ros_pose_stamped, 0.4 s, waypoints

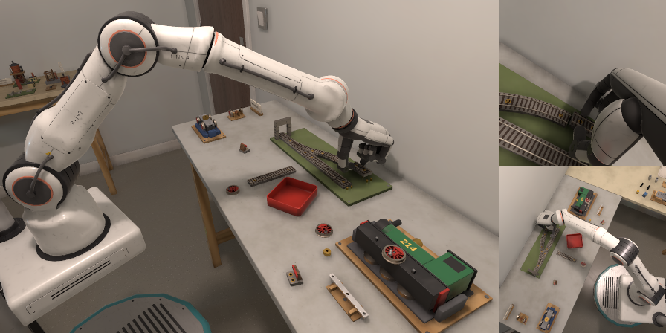R 729 -389 28, 6 3 -100, 94 -35 4, 12, tips 25 43 156, 26 87 157, 9 64 89, -14 61 80, -31 59 73. Base. Camera 6 -746 541, 56 64 -54, 71 -70 -8
pose: {position: {x: 0.7290, y: -0.3889, z: 0.0280}, orientation: {x: 0.822, y: 0.569, z: 0.031, w: 0.005}}
gripper: {position: 0.0115}
thumb: {thumb_x: 0.0247, thumb_y: 0.0427, thumb_z: 0.1555}
index: {index_x: 0.0256, index_y: 0.0870, index_z: 0.1575}
middle: {middle_x: 0.0095, middle_y: 0.0640, middle_z: 0.0891}
ring: {ring_x: -0.0144, ring_y: 0.0608, ring_z: 0.0797}
little: {little_x: -0.0310, little_y: 0.0591, little_z: 0.0725}
base: {forward: 0.0000, left: 0.0000, turn_left: 0.000}

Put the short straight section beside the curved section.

pose: {position: {x: 0.7296, y: -0.3867, z: 0.0284}, orientation: {x: 0.821, y: 0.569, z: 0.031, w: 0.006}}
gripper: {position: 0.0000}
thumb: {thumb_x: 0.0260, thumb_y: 0.0591, thumb_z: 0.1484}
index: {index_x: 0.0281, index_y: 0.0711, index_z: 0.1494}
middle: {middle_x: 0.0094, middle_y: 0.0640, middle_z: 0.0898}
ring: {ring_x: -0.0149, ring_y: 0.0614, ring_z: 0.0798}
little: {little_x: -0.0305, little_y: 0.0590, little_z: 0.0729}
